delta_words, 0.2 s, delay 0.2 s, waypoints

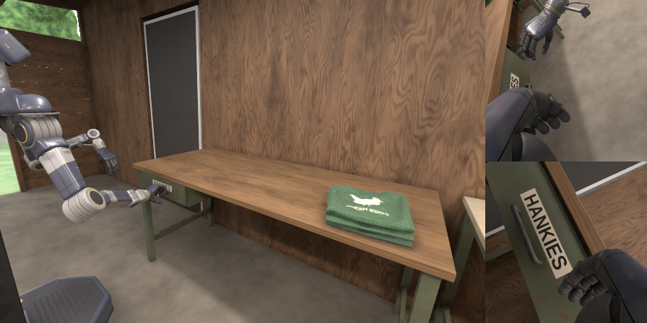R -446 543 1182, 45 70 55, -15 -55 82, 35, tips 15 22 124, 21 72 125, 4 72 126, -13 73 122, -27 74 109. L -818 442 1330, 0 100 0, -88 0 48, 69, tips 15 -5 124, 21 -89 126, 4 -89 125, -13 -89 122, -27 -89 109. Base. Camera 1243, 1 26 97, 100 -2 0

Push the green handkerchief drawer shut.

R left 10 up 30 near 30 tipnear 8 ccw 5 tipleft 3 open 18t500490500i500511500m500511500r500511500l500511500 L left 1 tipaway 0 open 5t500503500i500497500m500497500r500498500l499495498 B500500500
